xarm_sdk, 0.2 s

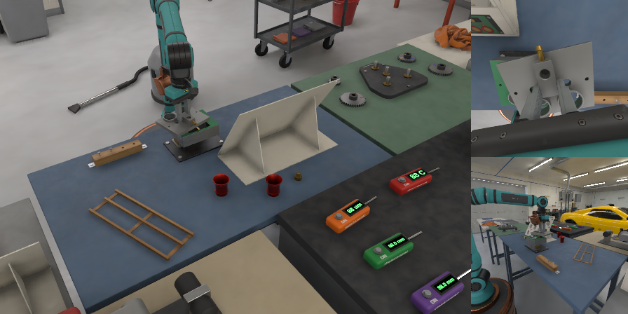R 584 23 171, 0 -1 -100, 61 -79 1, 26. Base. Camera 1912 -6 1030, -77 12 -62, 16 99 0
arm.set_servo_cartesian([583.9, 22.8, 170.9, 179.5, 0.3, 37.5])
arm.set_gripper_position(199)
base.move(0.0, 0.0, 0.0)

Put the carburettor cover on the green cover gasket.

arm.set_servo_cartesian([544.2, 56.5, 161.6, 179.9, 0.4, 24.6])
arm.set_gripper_position(0)
base.move(0.0, -0.2, 0.0)
